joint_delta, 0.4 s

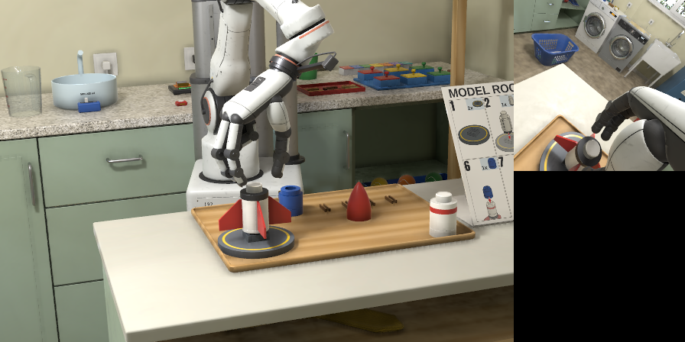R joints -20 16 90 -63 86 72, 652 82 153, 4 3 -100, 42 -91 -2, 57, tips 21 27 177, 34 106 178, 9 105 178, -15 60 80, -31 59 73. Torso joints 368. Base. Camera 2207 110 602, -96 -2 -28, -1 100 -3

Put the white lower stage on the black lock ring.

R422536438476574493509t500496500i500504500m500505500r500497510l501498509 B500500500
